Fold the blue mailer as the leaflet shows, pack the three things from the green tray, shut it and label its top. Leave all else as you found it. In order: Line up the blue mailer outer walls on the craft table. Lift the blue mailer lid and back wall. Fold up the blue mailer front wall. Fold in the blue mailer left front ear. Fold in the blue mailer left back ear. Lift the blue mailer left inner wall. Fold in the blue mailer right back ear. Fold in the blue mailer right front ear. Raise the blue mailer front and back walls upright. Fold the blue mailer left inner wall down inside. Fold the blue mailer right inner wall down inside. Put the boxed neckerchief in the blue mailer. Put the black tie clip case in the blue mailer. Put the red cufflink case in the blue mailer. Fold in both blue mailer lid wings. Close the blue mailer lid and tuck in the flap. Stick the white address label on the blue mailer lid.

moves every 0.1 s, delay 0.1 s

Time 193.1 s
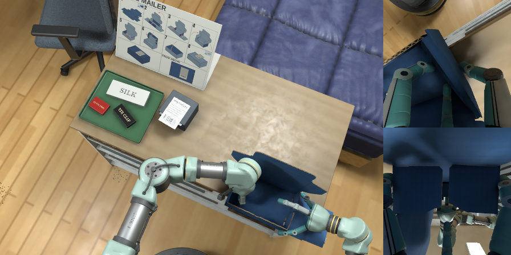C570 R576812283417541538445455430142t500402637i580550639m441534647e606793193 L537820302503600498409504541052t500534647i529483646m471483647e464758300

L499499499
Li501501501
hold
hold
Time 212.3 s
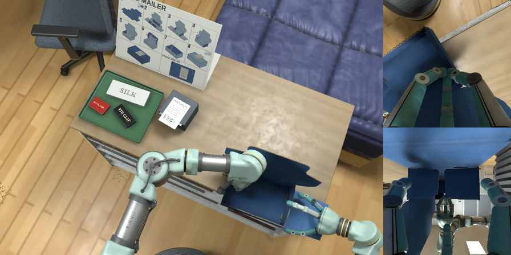C570 R584808280417541538445455430138t500421647i566538648m434538648e610788191 L532802307493600502407493536000t500508647i506496647m494496647e465742301

R508499489t500502500i499499499m501500499 L523523488493500486500
R507499490498501500500t500501500i500500499m498502499 L523525488493500485500
R507499490498501500500t500507501i491495501m506497501 L521525489494499485500
R507498490497501501500t500502499i502501499m497502498 L517524490494499486500
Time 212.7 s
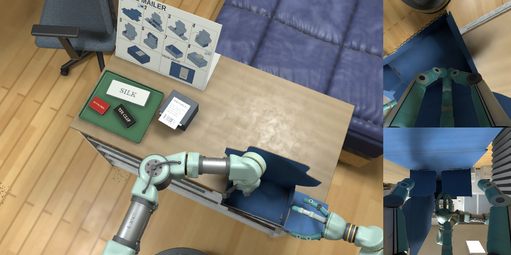C570 R587808276417542538445454430131t500424648i563536648m438536649e611787188 L540809302508600495407509536000t500507647i506496647m494496647e465752301

R507498491497501501500t500507501i491495502m508495501 L512522491494500486500e490540496
R506498492496502501500t500499498i504503497m494503497 L508521493494500487500e488537496
R506499492496502501500t500502499i499500499m500500499 L505519494494500488500e487533496
R506498492495502501500t500513500i487493501m513492501 L503515496496500492500e492523496
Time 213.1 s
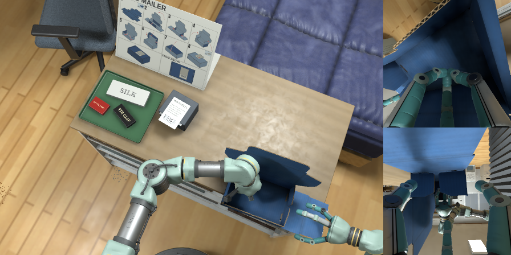C570 R590808273417542538444451433119t500430649i558533649m442534649e613786185 L546817299524596488410526534000t500507647i506496647m494496647e462764300

R507499492495502501500t500504499i499500499m500500499 L501510497498500495500
R507499493494503502500i501501498m499501498 L500507499
R506499493493503502500t500501499i500500499m501500499 L499506499
R506498494492503502500t500514500i484490500m517490500 L499506500
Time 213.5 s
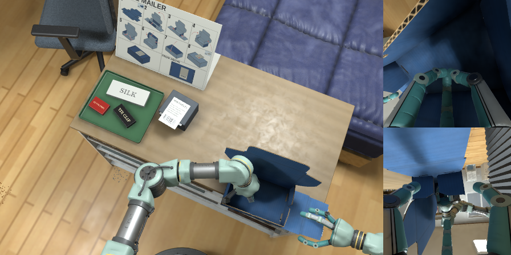C570 R593808271418543537443446438113t500435647i555532648m444533648e614785184 L548822298531594485412534533000t500507647i506496647m494496647e459770299

R506498494492503502500t500504500i498498499m502499499 L498506500t500493496i490506494m510506494
R507498494492504502500t500501500i500500499m500500499 L499507500t500484490i478513483m522513483
R507499494491504502500t500505499i496497499m504497499 L499507499t500476483i469518470m532518470
R507499494490504502500t500499499i501501499m499500499 L499507499t500477483i469518470m531518470
